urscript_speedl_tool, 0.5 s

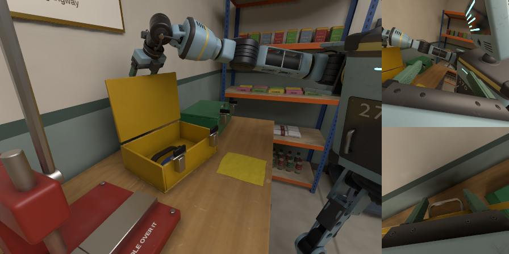R -196 78 697, -50 76 42, 64 0 77, 85. L 337 -84 240, 8 7 99, 100 5 -8, 110. Camera 390, -1 38 92, 100 2 0

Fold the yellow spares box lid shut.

speedl(in_tool([0.000, 0.000, -0.001, 0.01, 0.00, 0.00]), a=5) # right
rq_move(77) # right
speedl(in_tool([0.000, 0.000, 0.000, 0.00, 0.00, 0.00]), a=5) # left
rq_move(0) # left
